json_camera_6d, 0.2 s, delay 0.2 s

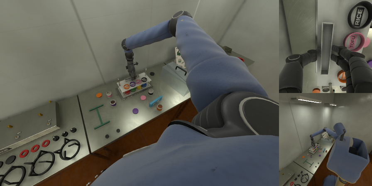R -82 -174 1093, 4 66 75, 49 64 -59, 24, tips 0 -23 175, 15 24 178, -15 24 178. Base. Head -30 52. Camera 888, 0 -61 -79
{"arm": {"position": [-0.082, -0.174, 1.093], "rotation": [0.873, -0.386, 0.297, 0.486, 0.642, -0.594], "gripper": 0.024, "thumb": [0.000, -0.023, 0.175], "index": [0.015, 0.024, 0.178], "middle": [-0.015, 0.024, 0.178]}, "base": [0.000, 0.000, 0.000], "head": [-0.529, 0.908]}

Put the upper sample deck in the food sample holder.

{"arm": {"position": [-0.082, -0.174, 1.093], "rotation": [0.874, -0.385, 0.297, 0.485, 0.640, -0.597], "gripper": 0.032, "thumb": [0.000, -0.027, 0.176], "index": [0.015, 0.029, 0.178], "middle": [-0.015, 0.029, 0.178]}, "base": [0.000, 0.000, 0.000], "head": [-0.527, 0.907]}
